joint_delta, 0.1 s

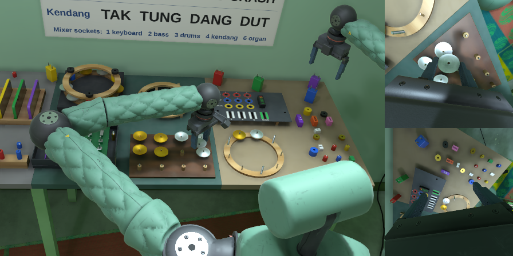R joints 109 30 -93 72 -77 100 -94, 922 -172 281, 0 0 -100, -68 -73 0, 110. L joints 99 58 -95 121 95 -90 -66, 652 252 76, 0 0 -100, -78 63 0, 50. Torso joints 517. Base. Camera -487 271 1166, 74 1 -67, 10 -99 10

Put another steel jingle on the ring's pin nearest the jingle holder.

R501500500500501501500500 L502445500491506507455492 T498 B500500500
